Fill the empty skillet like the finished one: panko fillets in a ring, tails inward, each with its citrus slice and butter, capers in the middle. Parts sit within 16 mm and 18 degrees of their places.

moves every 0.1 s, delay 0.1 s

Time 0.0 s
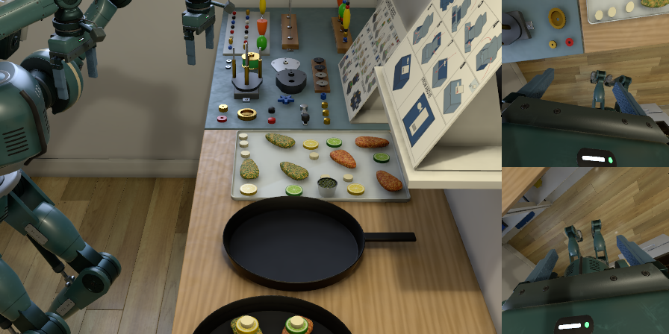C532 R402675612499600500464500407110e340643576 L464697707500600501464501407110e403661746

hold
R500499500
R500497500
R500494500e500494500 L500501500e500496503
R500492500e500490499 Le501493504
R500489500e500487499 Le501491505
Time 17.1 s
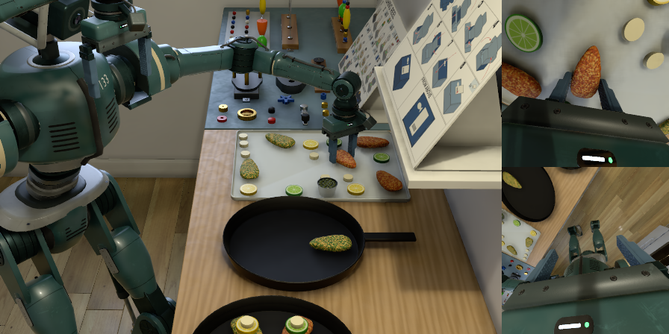C532 R440640539499600500435500424110e370607525 L560753661500600500413500451049e492689692

L500497500
L500493499500500500497
L499487496500503500500
L497482492500507500500
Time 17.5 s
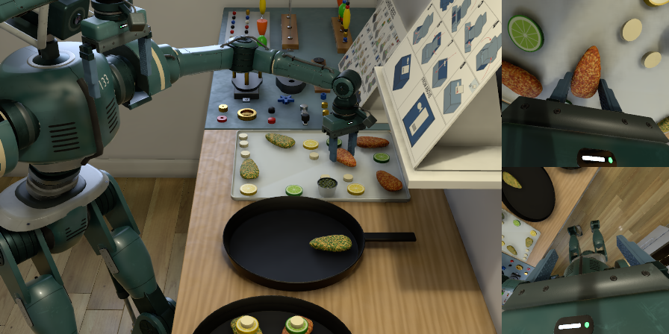C532 R440640539499600500435500424110e370607525 L559750661500600500412500452049e492688692

L494480483500511500500
L490481472500515500500
L486483461500517500500
L483485454500517500500e508502489
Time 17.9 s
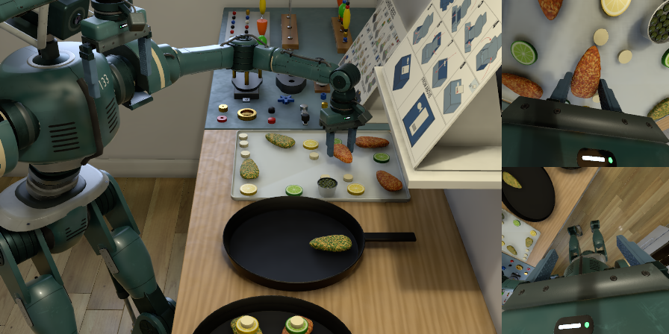C532 R440640539499600500435500424110e370607525 L556743650500600500405500470048e493688691

L482489450500517500500e510507484
L481495447500517500500e511512480
L481499447500517500500
L481499447500517500500
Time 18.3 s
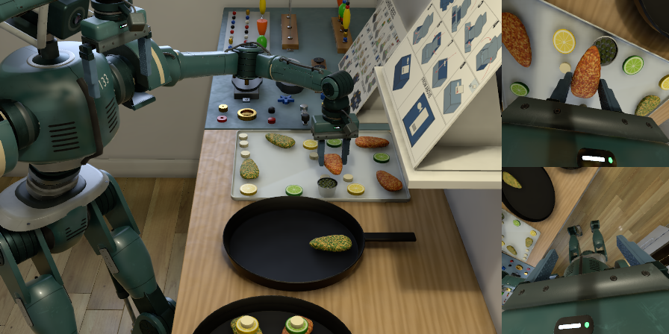C532 R440640539499600500435500424110e370607525 L548740628500600500400500495048e497693683

L481499448500517500500
L481500447500517500500
L481501447500517500500
L482502448499517500500
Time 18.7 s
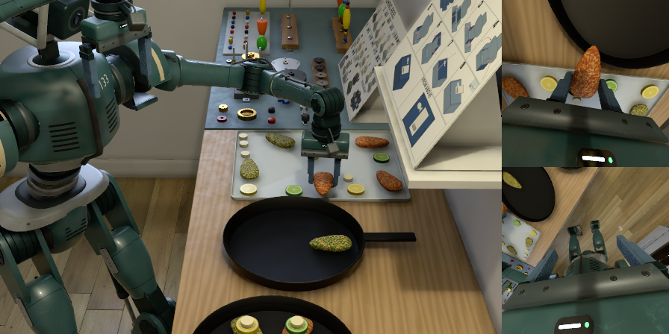C532 R440640539499600500435500424110e370607525 L540740606500600500402500520048e502698669

L484506454499517500500
L487510463500517500500
L491511476500515500500
L495509486500513500500
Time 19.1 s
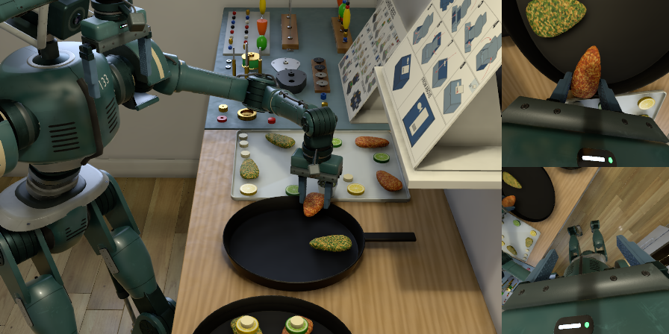C532 R440640539499600500435500424110e370607525 L535743590500600500410500543048e504702657

L498506494499509500500
hold
hold
L500500500
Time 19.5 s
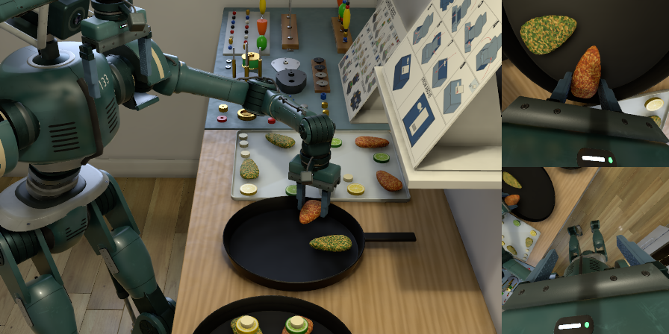C532 R440640539499600500435500424110e370607525 L534745588500600499413500550048e504703656

hold
L500501499
L499506499501501500500
L498511498501502500500
L499515498500502500500
L500515498
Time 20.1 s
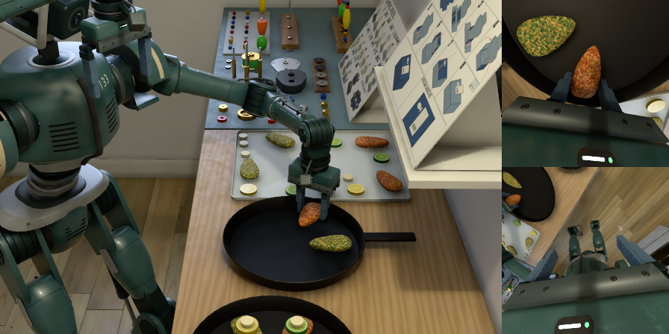C532 R440640539499600500435500424110e370607525 L534748588500600500414500551048e504704655

L500511499
L500507500500500500513
hold
L500501500
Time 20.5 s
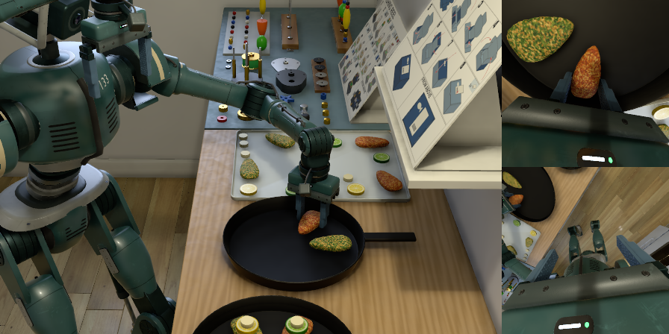C532 R440640539499600500435500424110e370607525 L534752587500600500414500552056e503705655

hold
L500499500
L500495500
L500489501500499500500
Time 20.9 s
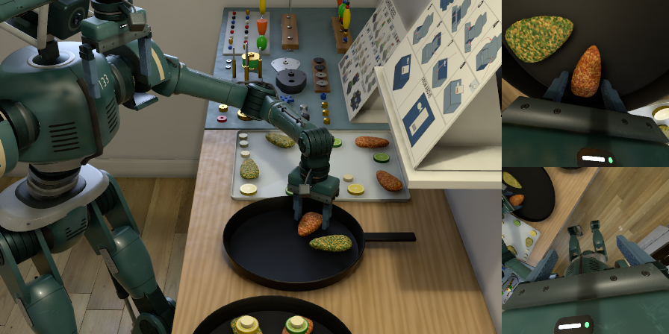C532 R440640539499600500435500424110e370607525 L534752587500600500414500552061e503705655

L499483503500495500500
L499479508500490500500
L497479520500485500500
L496483533500483500500
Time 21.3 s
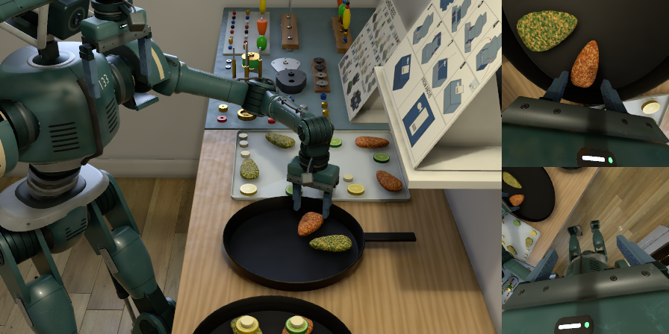C532 R440640539499600500435500424110e370607525 L533744591500600500408500540061e504703659

L494490544500481500500
L493495551500481500503e487484550
L493499553500481501500e484479551
L494500552500481501500e481475549
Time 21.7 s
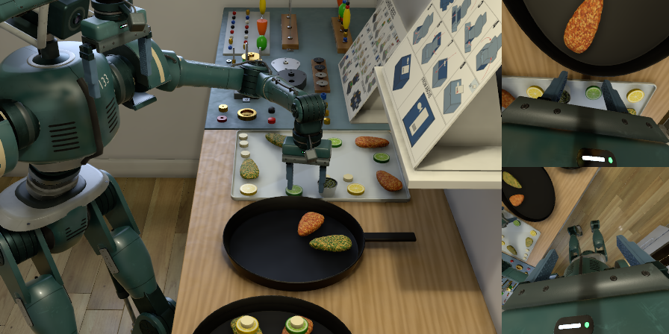C532 R440640539499600500436500424110e370607525 L530741611500600500401500513064e499696679

L493501553500481500500
L493501553500481500500
L493501553500481501500
L493501553500481501500
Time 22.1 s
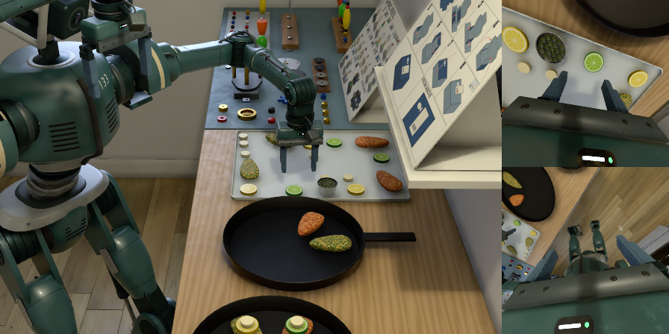C532 R440640539499600500435500424110e370607525 L527741634500600500401500485064e488681698

L494501553500481500500
L493502553500481500500
L493503553500481500500
L493505552500481500500e472467510
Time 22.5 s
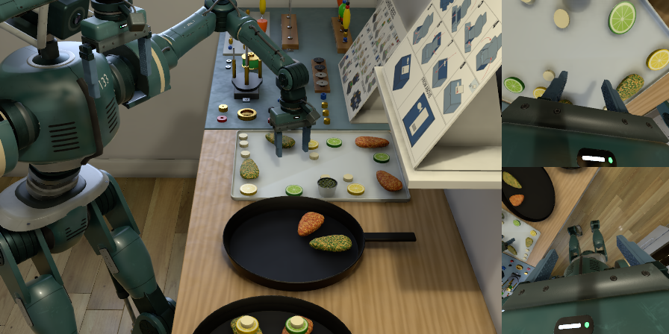C532 R440640539499600500435500424110e370607525 L524742656500600499409500458064e475659706

L494507553500481501500e475476508
L494508551500481501500
L495508544501481500500
L496506533501482500500
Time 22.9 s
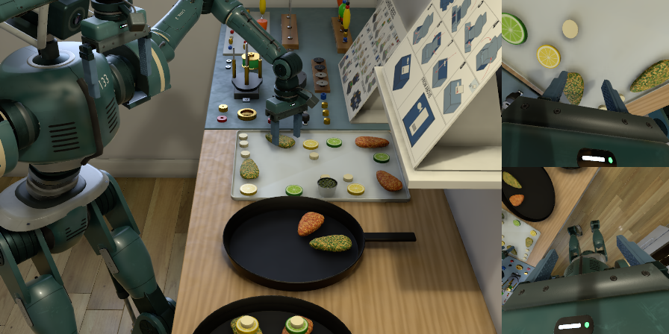C532 R440640539499600500435500424110e370607525 L521745677500600500424500434064e466651709

L497504522500484500500
L498502514500488500500
L499501506500494500500
hold
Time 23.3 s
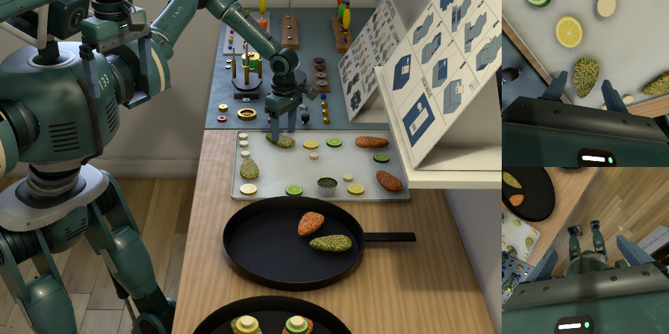C532 R440640539499600500435500424110e370607525 L520746684500600500437500422064e463649709

hold
hold
L500505499500499500500
L500511498
L500514499
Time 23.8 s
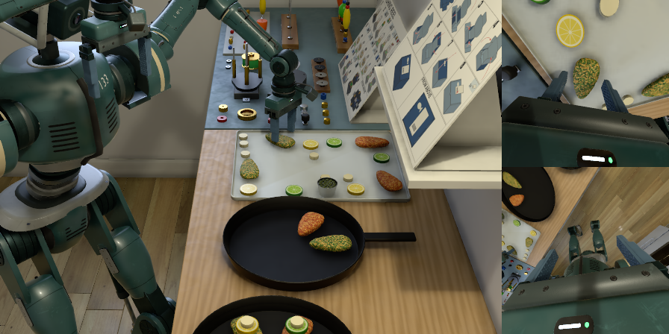C532 R440640539499600500435500424110e370607525 L520748683500600500438500422064e465650709

L500514500500500500497
L500511500
L500507499500500500497
hold
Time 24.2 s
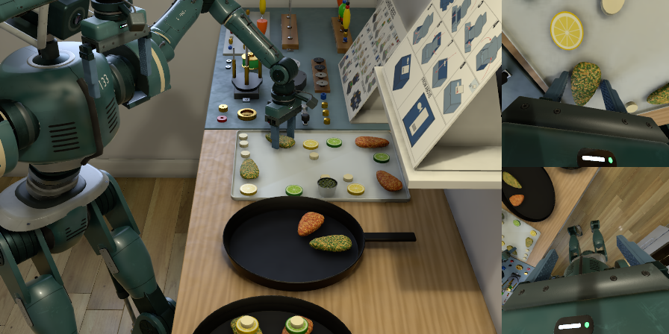C532 R440640539499600500435500424110e370607525 L520753683500600499438500422060e467652708

hold
L500500500500500500497
hold
L500500500500500500497
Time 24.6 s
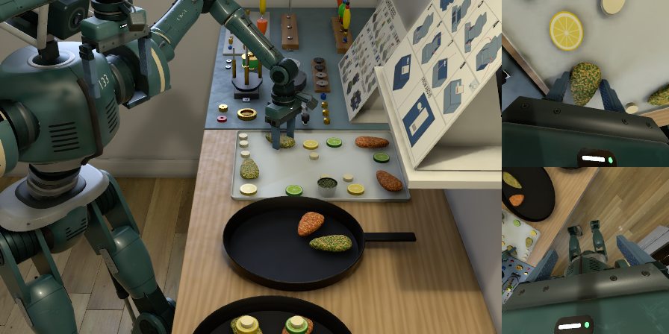C532 R440640539499600500435500424110e370607525 L520753683500600500438500422057e467652708

hold
L500500500500500500497
hold
L500500500500500500497
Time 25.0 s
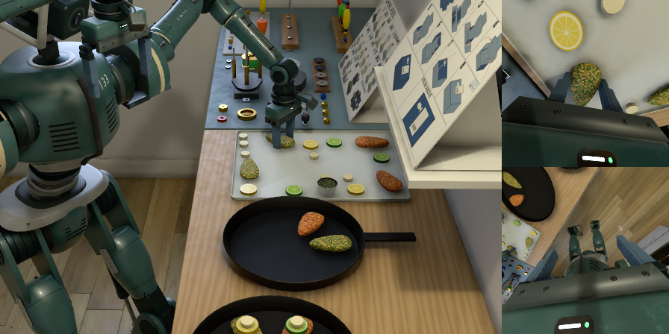C532 R440640539499600500435500424110e370607525 L520753683500600500438500422050e467652708

hold
L500499500
L500496500500500500497
L500491499
L499485494500503500500
L499482487501507500500
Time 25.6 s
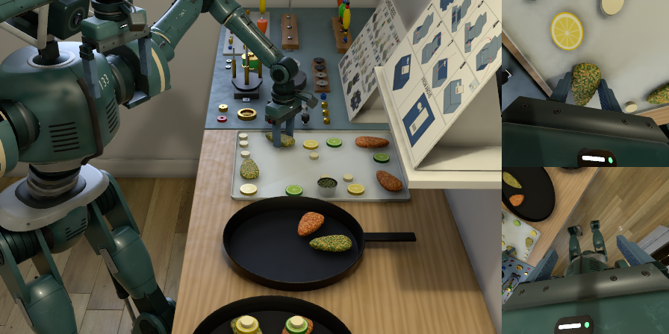C532 R440640539499600500435500424110e370607525 L520751683500600500438500422049e465650709

L498483475501511500500
L497486465500514500500
L496487455500515500500
L495487449500515500500
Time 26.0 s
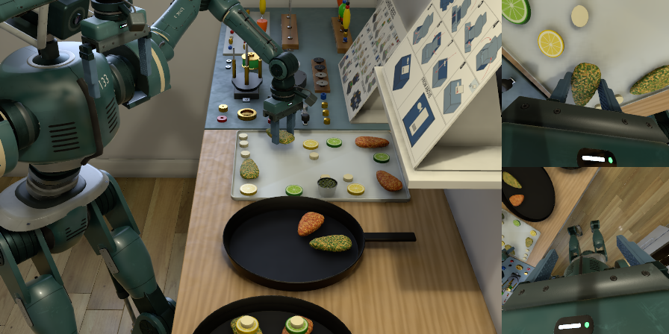C532 R440640539499600500435500424110e370607525 L519744671500600500425500434049e467651708

L495490446500514500500
L495494444500514500500
L495497444500515500500
L495498444499515500500
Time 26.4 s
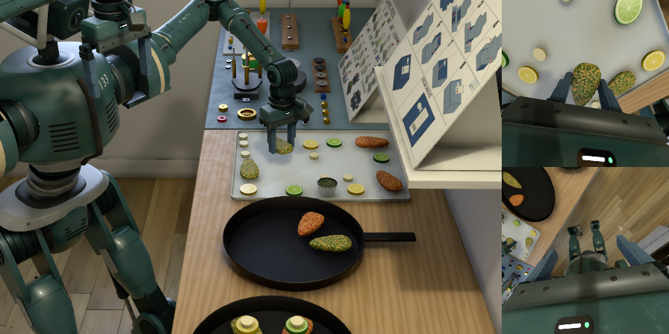C532 R440640539499600500435500424110e370607525 L518740651500600500414501448049e475658706

L495499443499515500500
L495499445500514500500
L496499444500514500500e531562459
L495499443500515500500e528552452
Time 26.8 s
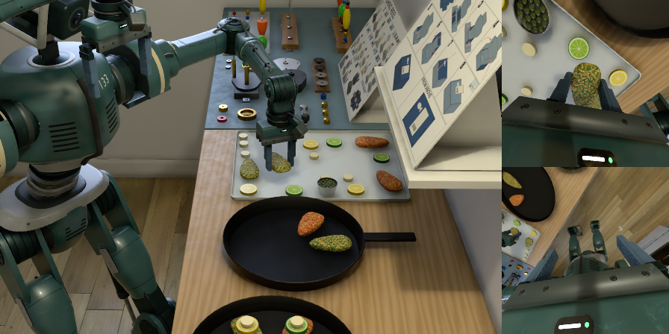C532 R440640539499600500435500424110e370607525 L516740624500600500404500470049e491689692

L495499443500515500500
L494500443500515500500
L495500444500515500500e519516445
L494500444500515500500e517504447
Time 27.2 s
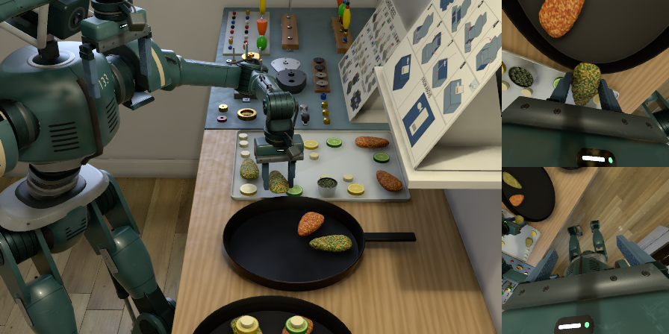C532 R440640539499600500435500424110e370607525 L514740601500600500400500492049e501702669

L495500444500515500500e514499448
L494502444499515500500e511496448
L495503444499514500500e507494449
L495505445499514500500e503495448
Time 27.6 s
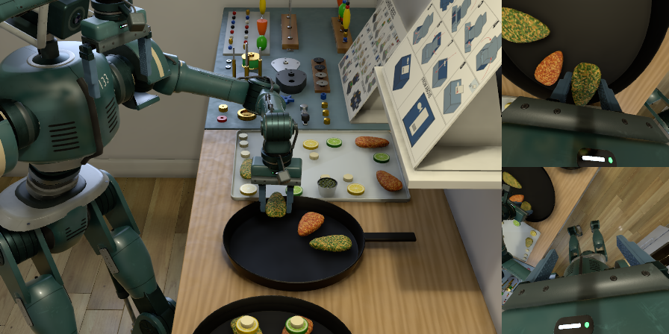C532 R440640539499600500435500424110e370607525 L512740577500600500401500514049e506701647

L495507445500514500500e498498448
L495509447500515500500e493501449
L496507454499515500500
L497506464499514500500
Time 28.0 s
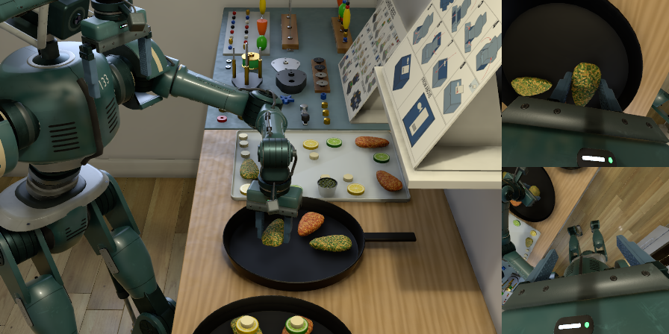C532 R440640539499600500436500424110e370607525 L510743554500600501406499535049e504700625

L498504477499512500500
L499503486499510499500
L500501494
hold
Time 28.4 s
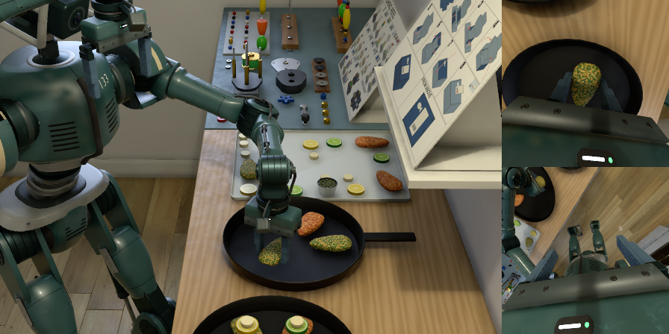C532 R440640539499600500435500424110e370607525 L509745545500600500413500549049e502699619

hold
hold
L499506500
L500512500
L500516500
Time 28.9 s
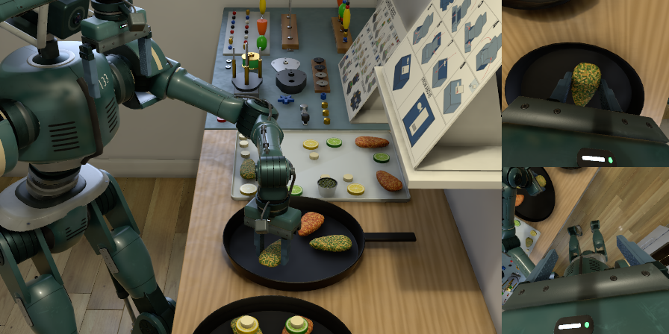C532 R440640539499600500435500424110e370607525 L509746545500600500413500549049e502700619

L500515500
L500512500
L500507500500500500513
L500503500
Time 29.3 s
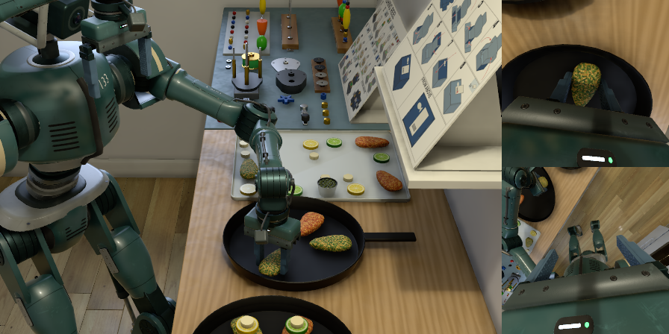C532 R440640539499600500435500424110e370607525 L509752545500600500413500549049e501703619

hold
hold
L500499500
L500495500
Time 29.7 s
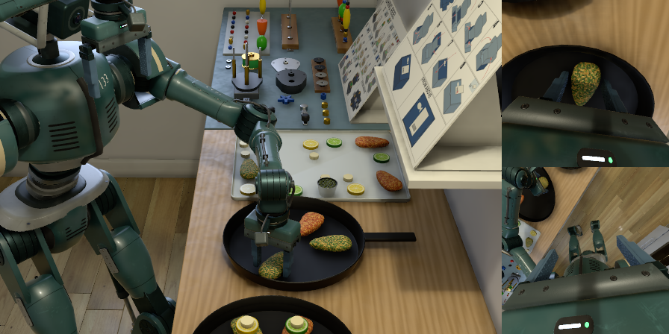C532 R440640539499600500435500424110e370607525 L509752545500600500413500549062e501703619

L500490501
L500484504500498500500
L499480509500496500500
L497483521500494500500
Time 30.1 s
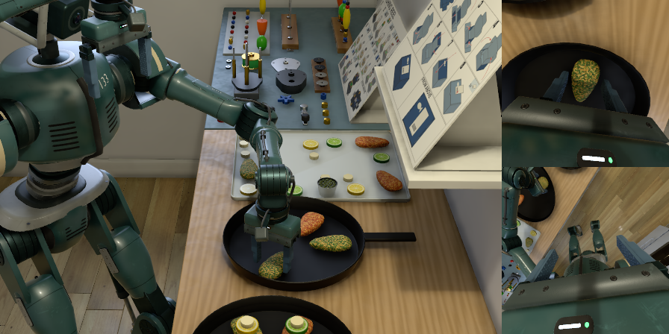C532 R440640539499600500435500424110e370607525 L509747546500600499412500548062e502701621

L496489534500493500500
L495493546500492501500
L495493551500492501500
L494494553501492500500e505497551
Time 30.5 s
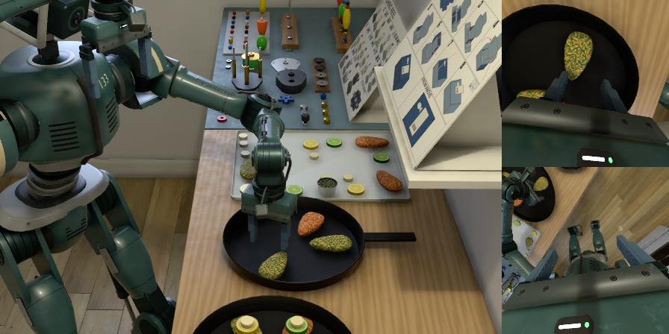C532 R440640539499600500436500424110e370607525 L507743561500600499408500538062e505702638

L493495554501492500500
L493498554501492501500
L494500554500492501500
L494501555500491500500
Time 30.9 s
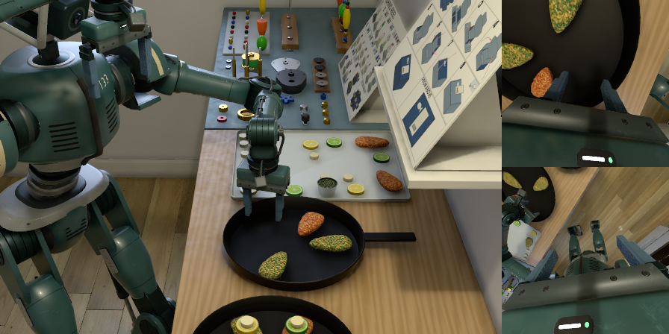C532 R440640539499600500435500424110e370607525 L504741584500600500404500527062e504699661

L493500554501491500500
L493500554501492501500
L494501553500492501500
L494503554500492500500
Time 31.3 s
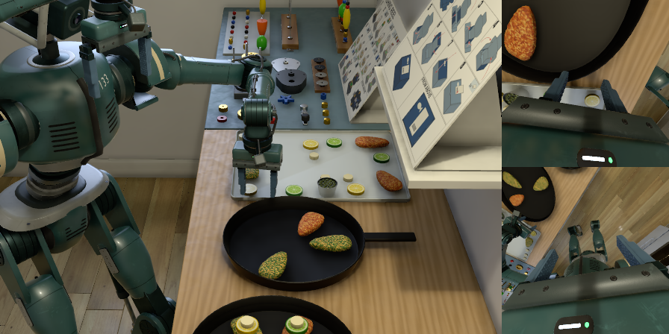C532 R440640539499600500435500424110e370607525 L501741607500600500401500515062e497691684

L494506553500492500500
L494509553500492501500
L494510552501492501500
L495508545501492500500
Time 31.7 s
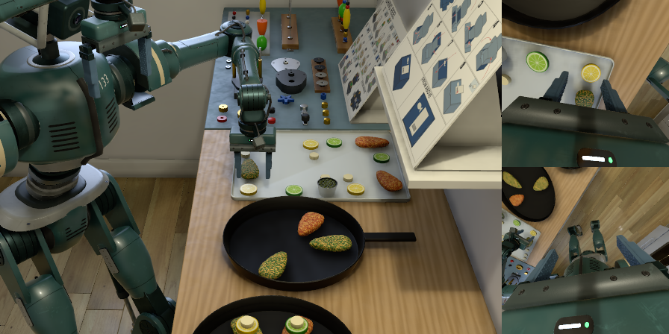C532 R440640539499600500435500424110e370607525 L499744629500600499400500503062e482673703

L496506536500492500500
L497505524500493500500
L498503514500495500500e488492506
L500501507
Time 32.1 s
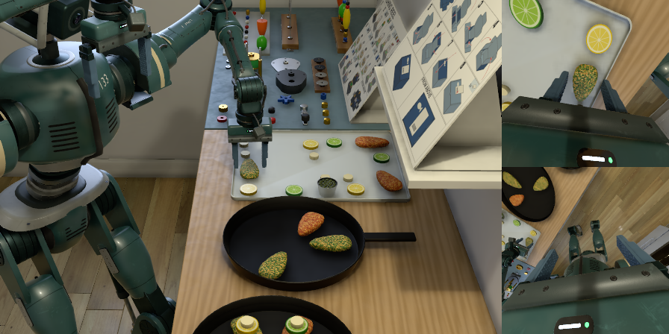C532 R440640539499600500435500424110e370607525 L497746642500600500400500492062e473663708

hold
hold
hold
L500506501500501500500
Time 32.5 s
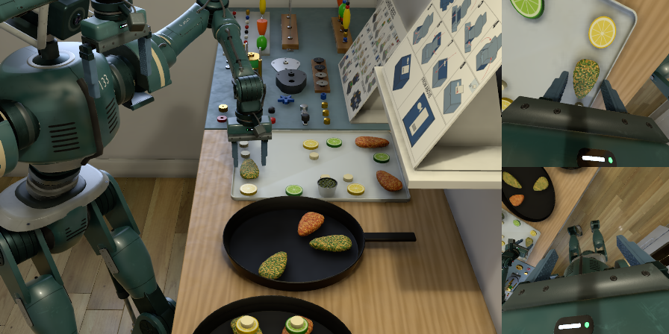C532 R440640539499600500435500424110e370607525 L497746643500600500400500491062e472662709

L501511502500502500500
L501514501500502500500
L501514500500502500497
L500511500
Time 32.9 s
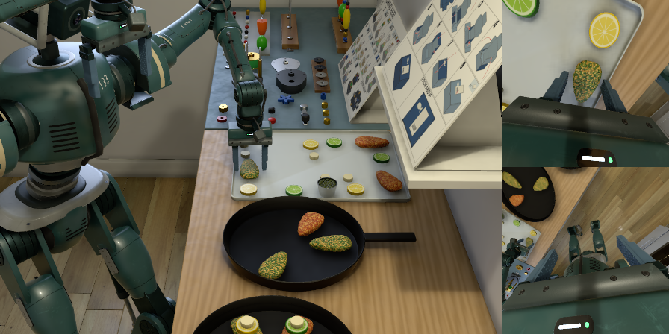C532 R440640539499600500435500424110e370607525 L497751644500600500400500494059e474664708

L500507500500500500497
hold
hold
hold
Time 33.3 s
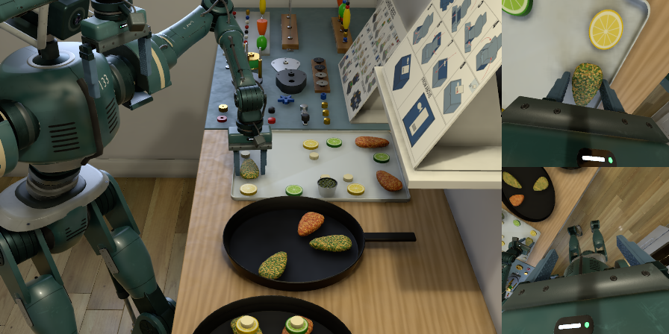C532 R440640539499600500435500424110e370607525 L497753644500600500400500494056e475665707

L500500500500500500497
hold
L500500500500500500497
hold
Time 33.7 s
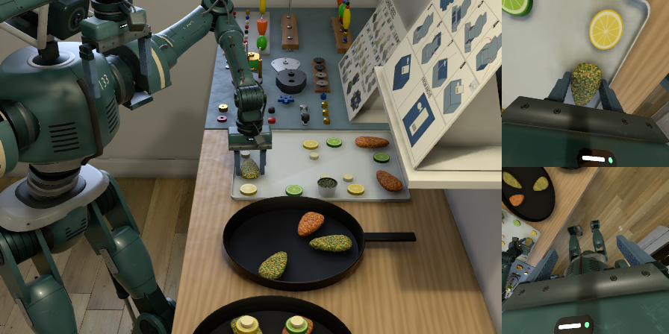C532 R440640539499600500435500424110e370607525 L497753644500600500400500494051e475664707

L500500500500500500497
hold
L500498500
L500493500
L500487500500500500497
L500483500
